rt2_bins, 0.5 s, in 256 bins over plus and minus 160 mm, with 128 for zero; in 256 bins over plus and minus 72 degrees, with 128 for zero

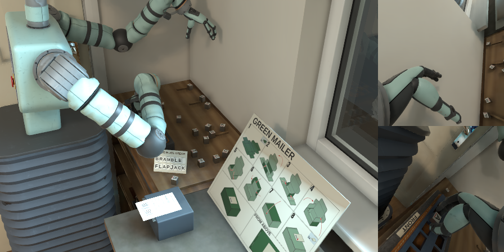R 323 40 73, 1 -1 -100, -4 100 -1, 30, tips 13 18 104, 20 60 105, 5 61 106. L 597 76 335, 18 12 -98, -81 58 -7, 81, tips 12 10 103, 20 -89 104, 5 -89 105. Base. Camera -42 -1314 933, 33 77 -55, 92 -39 0

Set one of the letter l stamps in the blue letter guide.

0 157 101 140 128 128 95 160 128 128 128 128 128 128 128 128 128 128 128 128 128 128 128 0 128 128 128 128 128 128 128 128 128 128 128 128
